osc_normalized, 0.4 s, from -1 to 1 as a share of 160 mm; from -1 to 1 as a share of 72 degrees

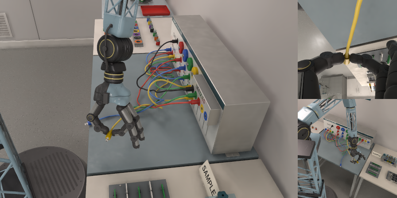R 270 -467 949, -26 -28 -92, 69 -72 2, 9, tips 0 -18 157, 30 97 176, 0 14 160, -30 95 176. Camera 35 -1026 1566, 44 65 -62, 84 -54 3

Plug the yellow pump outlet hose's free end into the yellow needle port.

[0.011, -0.031, 0.333, 0.113, -0.054, 0.273, 1.00, 0.000, 0.062, -0.050, 0.000, -0.010, 0.002, 0.000, -0.081, -0.084, 0.000, 0.000, 0.000]
